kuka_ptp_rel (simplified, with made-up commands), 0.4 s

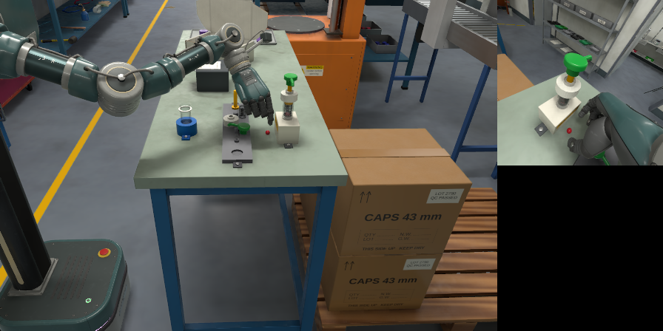R joints 66 3 -56 57 11 -99 111, 722 -33 61, 26 12 -96, 35 -94 -2, 28, tips 15 17 125, 15 76 126, 6 44 74, -10 40 66, -21 39 59. Torso joints 676. Base. Camera 619 -1002 554, 5 83 -56, 100 -5 2

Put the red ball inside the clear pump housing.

PTP_REL {A1 -1.90, A2 -1.47, A3 -0.48, A4 -5.17, A5 -1.53, A6 5.28, A7 0.91}
GRIP(14.6)
SET_thumb({thumb_x 0.1, thumb_y 2.1, thumb_z -0.1})
SET_index({index_x 0.2, index_y -3.3, index_z -0.1})
SET_middle({middle_x 0.0, middle_y 0.0, middle_z 0.9})
SET_ring({ring_x 0.6, ring_y 0.0, ring_z 0.2})
SET_little({little_x -0.4, little_y 0.0, little_z 1.0})
